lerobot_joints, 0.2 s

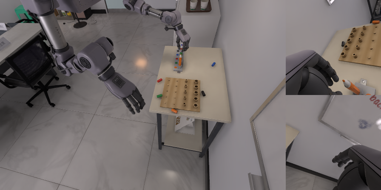R joints -11 4 136 2 -88 3, 379 -280 357, 0 0 -100, 100 0 0, 96, tips 15 -12 123, 26 105 124, 5 106 125, -16 106 122, -40 102 103. L joints -19 31 102 44 -48 -23, 367 390 170, -2 0 -100, -92 40 2, 19, tips 15 -30 124, 22 -64 126, 5 -64 125, -11 -40 66, -27 -38 59. Torso joints 668. Base. Camera 658 -564 849, -38 51 -77, 87 49 -10
{"right_j1.pos": -11.1, "right_j2.pos": 3.7, "right_j3.pos": 136.3, "right_j4.pos": 2.4, "right_j5.pos": -88.2, "right_j6.pos": 2.7, "right_grip.pos": 100, "right_thumb_x.pos": 15.0, "right_thumb_y.pos": -12.1, "right_thumb_z.pos": 123.1, "right_index_x.pos": 25.9, "right_index_y.pos": 105.4, "right_index_z.pos": 124.4, "right_middle_x.pos": 5.0, "right_middle_y.pos": 106.3, "right_middle_z.pos": 125.3, "right_ring_x.pos": -16.1, "right_ring_y.pos": 106.2, "right_ring_z.pos": 121.7, "right_little_x.pos": -39.7, "right_little_y.pos": 102.0, "right_little_z.pos": 103.2, "left_j1.pos": -18.5, "left_j2.pos": 31.3, "left_j3.pos": 102.0, "left_j4.pos": 43.8, "left_j5.pos": -47.8, "left_j6.pos": -23.2, "left_grip.pos": 20, "left_thumb_x.pos": 15.3, "left_thumb_y.pos": -29.7, "left_thumb_z.pos": 124.3, "left_index_x.pos": 22.0, "left_index_y.pos": -64.0, "left_index_z.pos": 125.6, "left_middle_x.pos": 5.0, "left_middle_y.pos": -64.2, "left_middle_z.pos": 124.9, "left_ring_x.pos": -11.3, "left_ring_y.pos": -40.1, "left_ring_z.pos": 65.7, "left_little_x.pos": -27.0, "left_little_y.pos": -37.5, "left_little_z.pos": 59.3, "t1.pos": 667.8, "forward.pos": 0.0, "left.pos": 0.0, "turn_left.pos": 0.0}

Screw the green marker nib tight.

{"right_j1.pos": -11.1, "right_j2.pos": 3.7, "right_j3.pos": 136.3, "right_j4.pos": 2.3, "right_j5.pos": -88.2, "right_j6.pos": 2.6, "right_grip.pos": 100, "right_thumb_x.pos": 15.0, "right_thumb_y.pos": -12.0, "right_thumb_z.pos": 123.1, "right_index_x.pos": 25.9, "right_index_y.pos": 105.4, "right_index_z.pos": 124.4, "right_middle_x.pos": 5.0, "right_middle_y.pos": 106.3, "right_middle_z.pos": 125.3, "right_ring_x.pos": -16.1, "right_ring_y.pos": 106.2, "right_ring_z.pos": 121.8, "right_little_x.pos": -39.7, "right_little_y.pos": 102.0, "right_little_z.pos": 103.2, "left_j1.pos": -21.2, "left_j2.pos": 23.5, "left_j3.pos": 103.0, "left_j4.pos": 12.8, "left_j5.pos": -45.4, "left_j6.pos": 15.3, "left_grip.pos": 20, "left_thumb_x.pos": 15.7, "left_thumb_y.pos": -29.3, "left_thumb_z.pos": 124.3, "left_index_x.pos": 22.2, "left_index_y.pos": -63.9, "left_index_z.pos": 125.7, "left_middle_x.pos": 5.0, "left_middle_y.pos": -64.9, "left_middle_z.pos": 125.3, "left_ring_x.pos": -11.6, "left_ring_y.pos": -40.6, "left_ring_z.pos": 65.5, "left_little_x.pos": -27.4, "left_little_y.pos": -37.9, "left_little_z.pos": 59.7, "t1.pos": 667.8, "forward.pos": 0.0, "left.pos": -0.2, "turn_left.pos": 0.0}
